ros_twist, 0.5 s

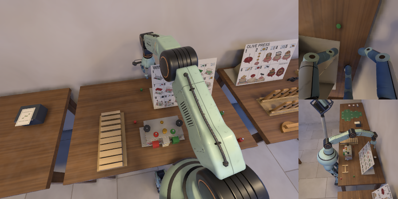R 677 92 127, 1 -1 -100, 94 -35 2, 56, tips 0 -37 146, 31 18 147, -31 18 147. Base. Head -10 56. Camera 39 197 754, 55 -10 -83, -17 -98 0

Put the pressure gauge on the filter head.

twist: {linear: {x: 0.027, y: -0.169, z: -0.054}, angular: {x: 0.01, y: -0.03, z: 0.39}}
gripper: {position: 0.056}
thumb: {thumb_x: 0.000, thumb_y: 0.000, thumb_z: 0.000}
index: {index_x: 0.000, index_y: 0.000, index_z: 0.000}
middle: {middle_x: 0.000, middle_y: 0.000, middle_z: 0.000}
cmd_vel: {linear: {x: 0.000, y: 0.000}, angular: {z: 0.000}}
head: {pan: 0.00, tilt: 0.00}
